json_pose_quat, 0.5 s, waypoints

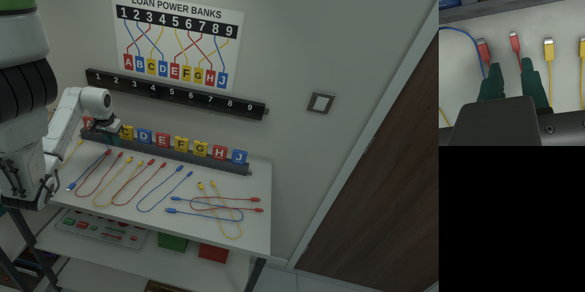R 756 139 949, 27 3 -96, 3 -100 -2, 24. Base. Camera 53 -379 1549, 81 10 -58, 21 -97 13
{"arm": {"position": [0.756, 0.139, 0.949], "rotation": [0.013, -0.990, -0.014, -0.137], "gripper": 0.024}, "base": [0.000, 0.000, 0.000]}

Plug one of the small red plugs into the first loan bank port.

{"arm": {"position": [0.771, 0.134, 0.877], "rotation": [0.010, -0.990, -0.054, -0.131]}}
